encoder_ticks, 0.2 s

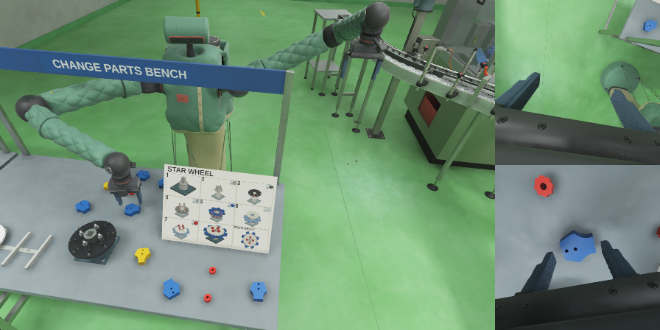R joints 96 44 -101 110 -88 82 -123, 730 -151 56, 0 0 -100, -14 99 0, 70. L joints 35 119 -11 98 119 -112 2, 418 739 514, 0 0 -100, 0 -100 0, 110. Torso joints 583. Base. Camera 1503 354 970, -75 -2 -66, -5 100 3
3143,2544,904,3297,1043,2986,653,70,2448,3404,1925,3163,3405,779,2070,110,583,0,0,2048

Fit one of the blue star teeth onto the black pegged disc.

3143,2543,897,3296,1044,2977,649,70,2445,3405,1929,3161,3407,777,2069,110,580,0,0,2048
